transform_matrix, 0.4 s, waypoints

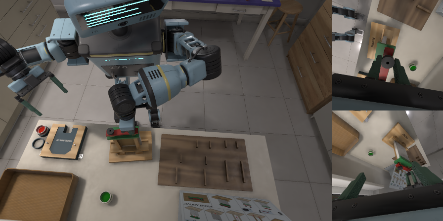R 397 -255 387, 34 44 -83, -80 60 -1, 110. L 482 25 289, 0 0 -100, 100 0 0, 28. Base. Camera 814 127 973, -51 5 -86, 8 100 1
right matrix: -0.493 -0.801 0.339 0.397 -0.669 0.598 0.441 -0.255 -0.556 -0.010 -0.831 0.387; gripper: 0.110
left matrix: 0.001 1.000 0.000 0.482 1.000 -0.001 -0.002 0.025 -0.002 0.000 -1.000 0.289; gripper: 0.028
base: 0.000 0.000 0.000

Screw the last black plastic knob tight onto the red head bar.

right matrix: -0.493 -0.802 0.339 0.397 -0.669 0.598 0.442 -0.255 -0.557 -0.009 -0.831 0.387
left matrix: 0.001 1.000 0.000 0.482 1.000 -0.001 -0.002 0.026 -0.002 0.000 -1.000 0.278; gripper: 0.019
